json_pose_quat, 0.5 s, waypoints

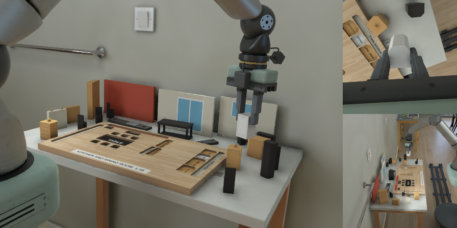R 535 -278 156, 0 0 -100, -36 -93 0, 31. Base. Camera -236 -490 360, 85 46 -25, 49 -87 5
{"arm": {"position": [0.535, -0.278, 0.156], "rotation": [0.001, -0.983, 0.182, 0.001], "gripper": 0.031}, "base": [0.000, 0.000, 0.000]}

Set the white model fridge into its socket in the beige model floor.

{"arm": {"position": [0.560, -0.185, 0.125], "rotation": [0.000, -0.814, 0.581, 0.000], "gripper": 0.020}}
